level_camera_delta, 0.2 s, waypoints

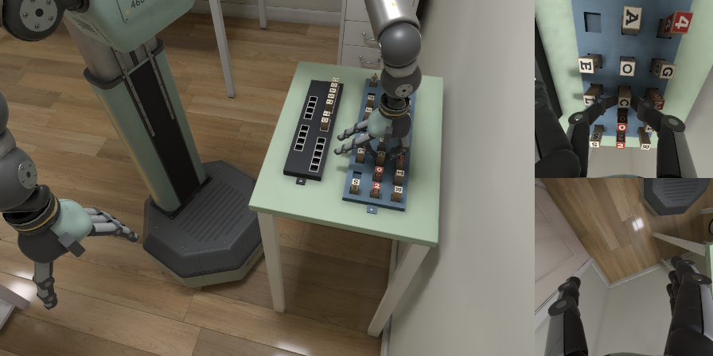R -326 571 264, 0 100 0, 60 0 80, 126, tips 0 -75 145, 23 74 147, 0 74 147, -23 74 147. L 223 764 614, 0 100 0, 96 0 -27, 15, tips 0 18 145, 23 -102 129, 0 -15 146, -23 -102 129. Base. Camera 803, -6 81 59, 100 7 0

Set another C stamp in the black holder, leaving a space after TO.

R500500500500500500500 L500492500500500500485t500496498i500504504m500509496r500504503 B500500500
